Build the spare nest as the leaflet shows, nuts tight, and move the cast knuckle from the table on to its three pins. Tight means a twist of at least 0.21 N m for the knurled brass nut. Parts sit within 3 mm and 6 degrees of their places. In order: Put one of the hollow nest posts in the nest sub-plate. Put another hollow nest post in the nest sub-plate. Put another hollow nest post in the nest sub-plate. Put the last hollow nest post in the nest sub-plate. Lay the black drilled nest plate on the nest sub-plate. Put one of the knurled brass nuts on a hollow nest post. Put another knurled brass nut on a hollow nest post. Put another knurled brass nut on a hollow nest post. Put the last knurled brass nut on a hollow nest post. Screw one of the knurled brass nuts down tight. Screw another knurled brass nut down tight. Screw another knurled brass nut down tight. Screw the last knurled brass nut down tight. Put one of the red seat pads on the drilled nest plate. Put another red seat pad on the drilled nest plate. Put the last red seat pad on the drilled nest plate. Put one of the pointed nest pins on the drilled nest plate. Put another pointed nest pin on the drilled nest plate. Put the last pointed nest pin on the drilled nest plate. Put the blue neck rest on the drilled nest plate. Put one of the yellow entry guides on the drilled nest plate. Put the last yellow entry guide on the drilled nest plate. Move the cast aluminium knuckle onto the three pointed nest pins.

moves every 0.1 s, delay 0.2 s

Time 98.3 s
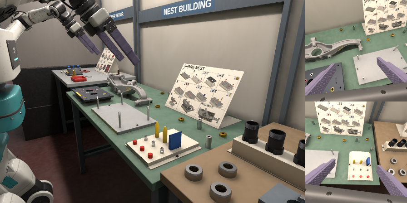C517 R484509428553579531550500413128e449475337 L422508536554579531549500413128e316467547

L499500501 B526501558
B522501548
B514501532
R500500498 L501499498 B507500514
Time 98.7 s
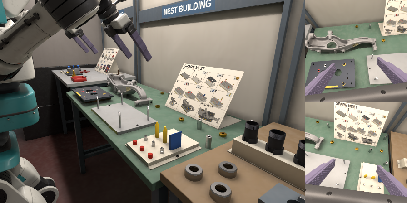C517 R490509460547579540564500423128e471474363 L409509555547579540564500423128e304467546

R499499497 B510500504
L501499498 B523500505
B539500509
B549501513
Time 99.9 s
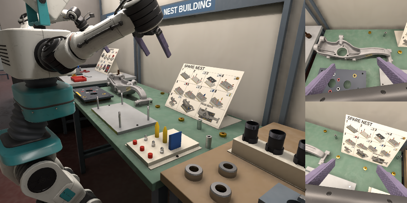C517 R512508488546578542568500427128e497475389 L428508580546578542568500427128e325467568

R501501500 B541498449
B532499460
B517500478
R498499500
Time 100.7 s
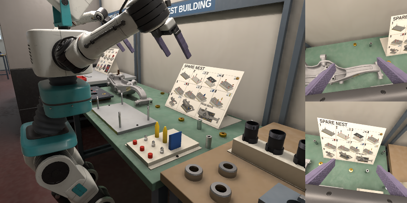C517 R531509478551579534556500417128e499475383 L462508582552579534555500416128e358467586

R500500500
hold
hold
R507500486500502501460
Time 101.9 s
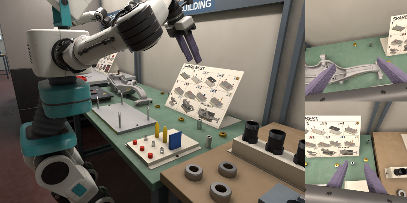C517 R548514448547586522536504407049e494488369 L462509583552579534555500416128e358467586

R518532463498512506500
R514540468498512507500
R512544474498512506500
R509547480498512506500
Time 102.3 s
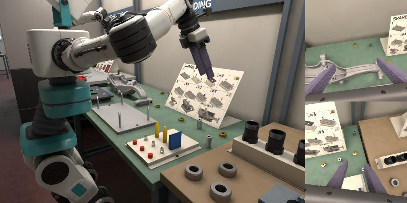C517 R556531430540591511516504401049e491494364 L462509583552579534555500416128e358467586

R506549484498511506500
R503551489498510505500
R501552493499510505500
R500552496499509505500
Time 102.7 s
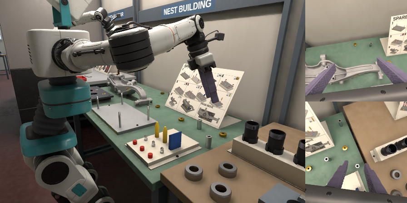C517 R558553424533595502500502400049e491498363 L462509583552579534555500416128e358467586

R499550498499508504500e507499508
R499541500499507503500e507499507
R500529500500505502500e506502506
R499517500500502502500e504502504
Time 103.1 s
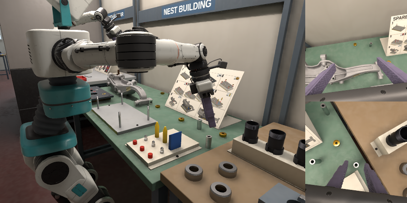C517 R558571423527596497489500401049e494498366 L462509583552579534555500416128e358467586

R500505500e500500500
hold
hold
R499511499
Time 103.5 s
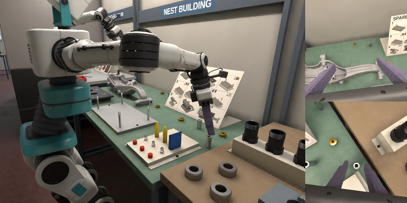C517 R558575423526597497487500401049e495499367 L462509583552579534555500416128e358467586

R499523499
R500527498
R500523498
R499513499
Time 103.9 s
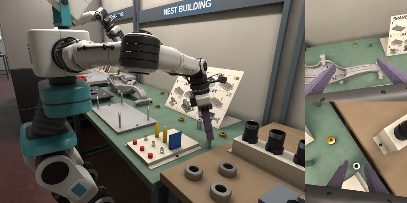C517 R558583423525597497487500401049e496500368 L462509583552579534555500416128e358467586

hold
R500500501
R500500500500501500460
R500500500500501500460
R500500500500500500460
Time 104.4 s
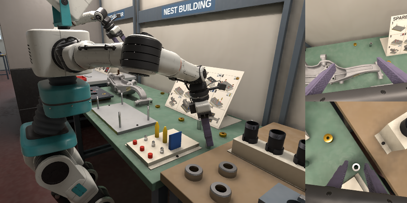C517 R558586423525597497487500401049e496501368 L462509583552579534555500416128e358467586

hold
R500500500500500500461
hold
hold
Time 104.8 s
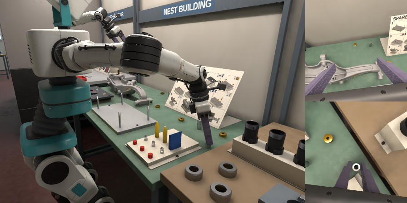C517 R558586423525597497486500401020e496501368 L462509583552579534555500416128e358467586

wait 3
R500485500
R500468500
R499455502500501500500
R496452504500503500500
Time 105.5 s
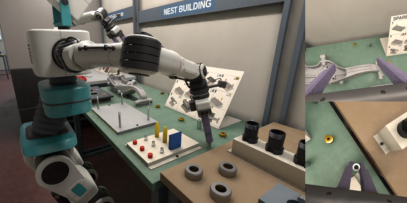C517 R558580423526597497486500401020e495500367 L462509583552579534555500416128e358467586

R485458515500504500500e502489504
R473469526500504500500e506487509
R467480534499503500500e509487512
R464489537500502501500e511489515
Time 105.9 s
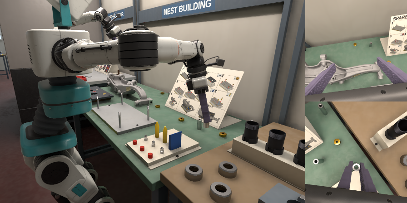C517 R551562429526596496481501402020e495496367 L462509583552579534555500416128e358467586

R463494538500502501500e513487519
R462496538e514485524
R462498538500501500500
R462499538500502501500
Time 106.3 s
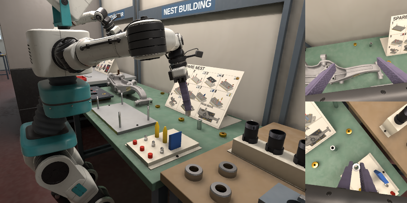C517 R535559445526596494478500402020e501490376 L462509583552579534555500416128e358467586

R462499539501502501500
R462500539501502501500e514485540
R463500538e511482544
R463500538500502500500
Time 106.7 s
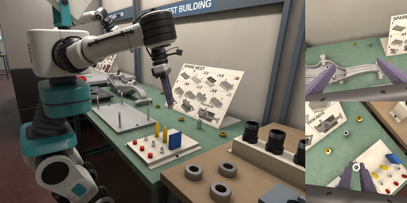C517 R519558462525597493476500403020e507484392 L462509583552579534555500416128e358467586

R462500538500502500500
R464501536501502501500
R472505528501502501500
R482508518
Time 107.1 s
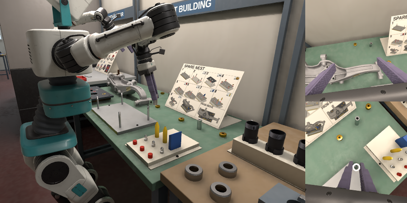C517 R501559479525597492472500404020e510478414 L462509583552579534555500416128e358467586

R492506509
R498502503
hold
hold
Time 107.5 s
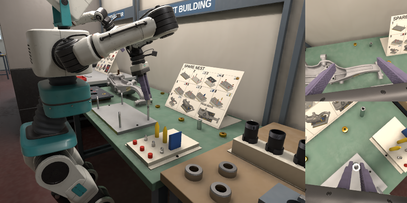C517 R497561483525597493472500404020e511478421 L462509583552579534555500416128e358467586

R500502499
R500504498
R500506498
R500506499
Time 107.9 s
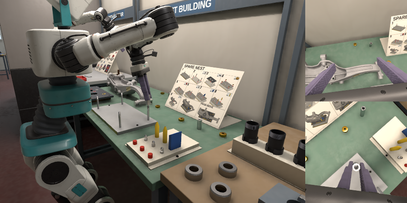C517 R497562483525597493472500404020e511479421 L462509583552579534555500416128e358467586

R500506500
R500506501
hold
hold
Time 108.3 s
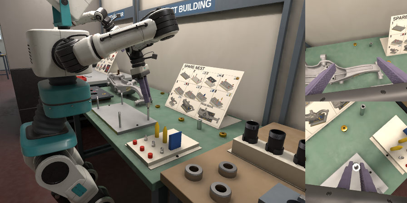C517 R497565482525597493472500404020e511480421 L462509583552579534555500416128e358467586

hold
R500513500e501503503
R500527500e503510507
R500534500e504516508
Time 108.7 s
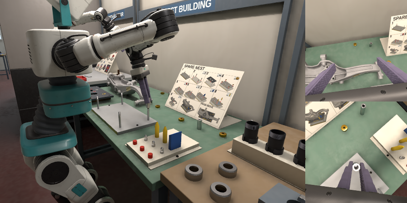C517 R497567482525597493472500404020e511481422 L462509583552579534555500416128e358467586

R500533500e504517508
R500526500e503514506
R500517500e502509503
R499508500
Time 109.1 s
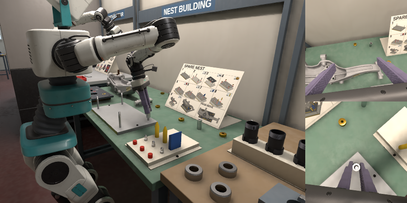C517 R498581483525597492472500404020e513488426 L462509583552579534555500416128e358467586

R500502500
hold
hold
R500500500
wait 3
R500500500500500500529
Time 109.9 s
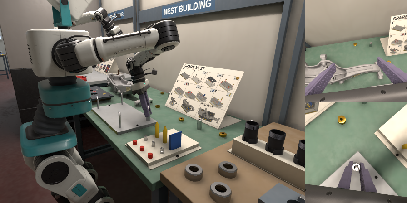C517 R498583483525597493472500404020e513489426 L462509583552579534555500416128e358467586

hold
hold
hold
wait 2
R500495500
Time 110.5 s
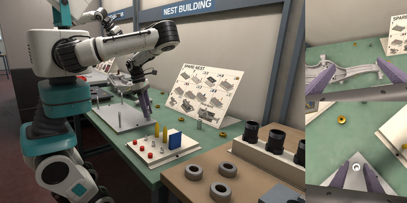C517 R498583483525597493472500404049e513489426 L462509583552579534555500416128e358467586

R500482500
R501470499500499500500
R504466498500497499500
R512471497501494498500
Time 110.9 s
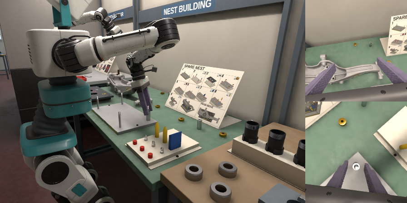C517 R498575482525597493472500404049e512485424 L462509583552579534555500416128e358467586

R523484494501489497500
R531495491502484495500
R533500490502482495500e498504464
R533500491502482495500e496504465
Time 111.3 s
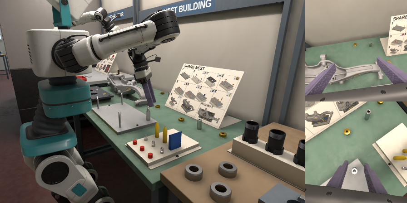C517 R507567480530595499488503401049e512483413 L462509583552579534555500416128e358467586

R533499491502483494500e495507464
R533499491502483494500e493508464
R533500491502482495500
R535500490502482495500
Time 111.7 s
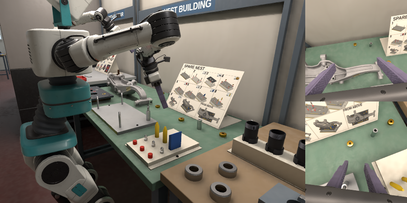C517 R521567476536593511515506401049e509485397 L462509583552579534555500416128e358467586

R540499488502482494500
R543500487502482494500
R541502488502482494500
R537503489502483494500
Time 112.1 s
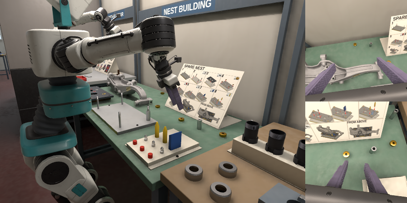C517 R538567471538589524542507409049e504491382 L462509583552579534555500416128e358467586

R532504491502483495500
R527506493502482495500
R522507494502482494500e494505491
R518508495502482494500
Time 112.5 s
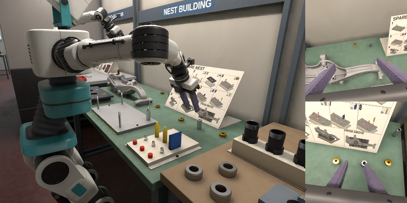C517 R554570467536585539567505426049e500496374 L462509583552579534555500416128e358467586

R513508498503482494500
R508510499502483495500
R504509500502486496500
R502506500501491497500
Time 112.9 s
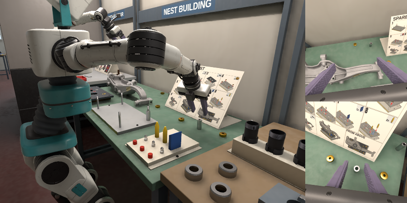C517 R558573466532581549583502444049e499498371 L462509583552579534555500416128e358467586

R501503500500496498500
hold
hold
R499511500
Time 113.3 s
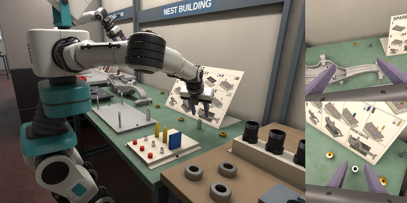C517 R559575466530580552587500451049e499499371 L462509583552579534555500416128e358467586

R499522501
R500527501
R501523501
R500514500
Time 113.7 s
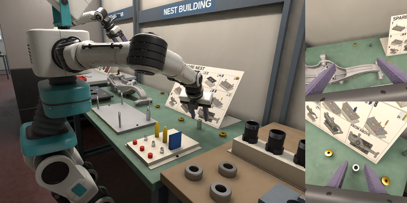C517 R559582466530580552587500451049e500501373 L462509583552579534555500416128e358467586

hold
hold
R500500500500499500460
R500500500500499500460
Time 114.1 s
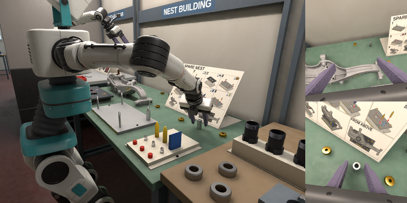C517 R559586466530580552587500451049e501502374 L462509583552579534555500416128e358467586

R500500500500500500460
hold
R500500500500500500460
R500500500500500500479
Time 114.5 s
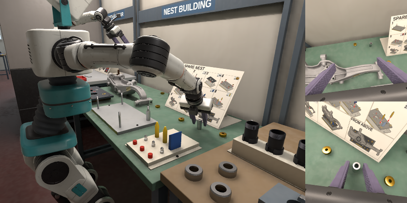C517 R559586466529580552587500451021e501502374 L462509583552579534555500416128e358467586

hold
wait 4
R500485500
R500468500
R499455501
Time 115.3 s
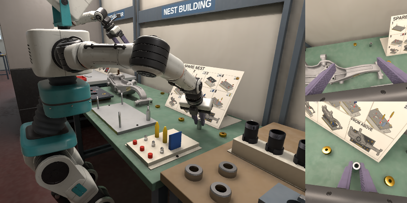C517 R559586466529580552587500451021e500501373 L462509583552579534555500416128e358467586

R494452504
R483459514500499501500
R470471525
R462481531500499500500
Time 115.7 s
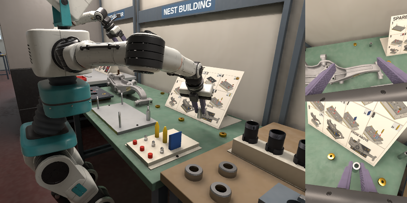C517 R557566468529580552587500451021e498498370 L462509583552579534555500416128e358467586

R459488533
R459492534
R458495534501499500500e512489520
R458497533e513488524
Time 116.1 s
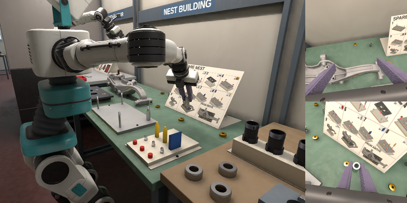C517 R540559481529580552588500452021e501495375 L462509583552579534555500416128e358467586

R458498533e515490531
R458500534500499501500e516489535
R458500534e515489540
R458499533e513490544
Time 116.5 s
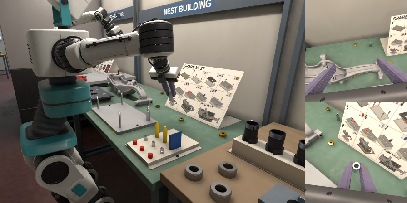C517 R520558497528580553588500453021e507490388 L462509583552579534555500416128e358466586

R458500533e511490549
R458500533501499500500
R457500533
R458499533e500494557
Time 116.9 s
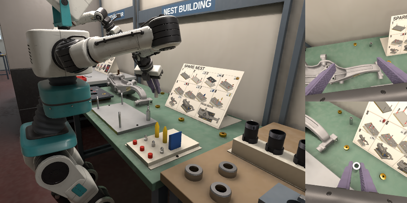C517 R504558510528580553589500454021e512486409 L462509583552579534555500416128e358467586

R459499534e495493558
R458500534e491497558
R458500533500499501500e486498556
R458499533e483497552
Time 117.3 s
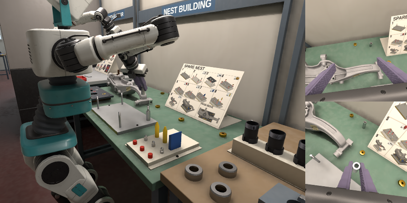C517 R485558525528580554589500454021e511484435 L462509583551579534555500416128e358467586

R458499533501499500500
R458499533501499500500
R461501531
R469505525
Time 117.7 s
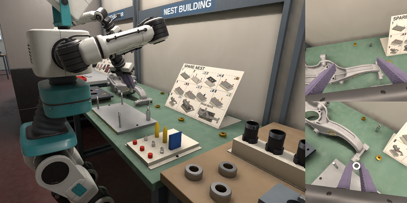C517 R467558539527580554589500455021e501484458 L462509583552579534555500416128e358467586

R480508516501499500500
R490505507
R497501502e496497503
R500500500e497495501
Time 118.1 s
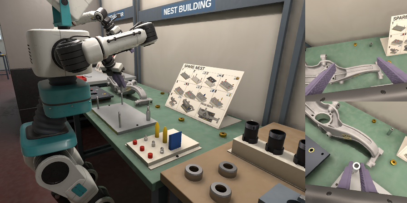C517 R455560549527580554590500455021e495487468 L462509583552579534555500416128e358467586

Re499499501
hold
hold
R500502500
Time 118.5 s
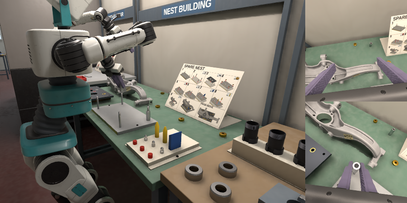C517 R455560549526580554590501456021e494485468 L462509583552579534555500416128e358467586

R500504500499500500500
R500506500
R500506500
R500506500
R500506500
